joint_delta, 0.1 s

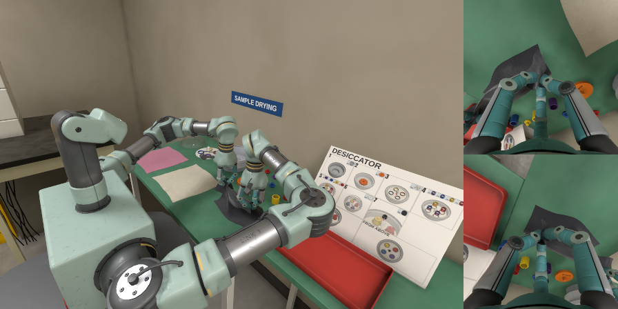R joints 102 20 -84 96 -122 125 122, 480 -63 100, 0 -4 -100, -1 100 -4, 4, tips 0 -2 147, 12 8 142, -11 8 148. L joints 103 28 -85 96 -124 126 106, 500 124 99, 1 4 -100, 15 99 4, 4, tips 0 5 148, 11 -6 148, -11 -6 147. Torso joints 246. Base. Camera -9 -499 616, 59 68 -44, 76 -65 3

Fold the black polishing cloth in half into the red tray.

R518504507484513507481501t500514492i498499499m518488490 L519500504480511517500496t500485492i484509490m516508491 B500500500
